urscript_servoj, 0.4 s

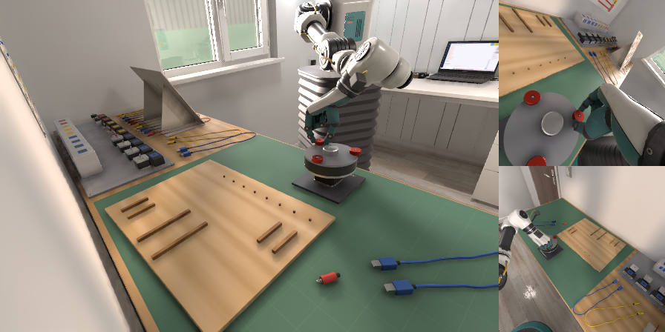R joints 67 4 27 -32 -112 116, 581 -369 105, 0 -1 -100, -60 -80 1, 9, tips 17 30 124, 15 63 125, 6 45 63, -10 43 56, -22 41 51. Torso joints 353. Base. Camera 1175 -650 387, -87 12 -48, 19 98 -9
servoj([1.1766, 0.0650, 0.4732, -0.5517, -1.9523, 2.0328])
rq_move(230)
set_thumb([0.017, 0.030, 0.124])
set_index([0.015, 0.063, 0.125])
set_middle([0.006, 0.045, 0.063])
set_ring([-0.010, 0.043, 0.056])
set_little([-0.022, 0.041, 0.051])
set_torso([0.353])
set_base([0.000, 0.000, 0.0000])

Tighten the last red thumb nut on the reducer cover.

servoj([1.0076, 0.0594, 0.8019, -0.6268, -1.9209, 1.6883])
rq_move(216)
set_thumb([0.016, 0.025, 0.124])
set_index([0.015, 0.068, 0.126])
set_ring([-0.011, 0.043, 0.055])
set_little([-0.021, 0.041, 0.051])
set_base([0.000, 0.000, -0.0001])
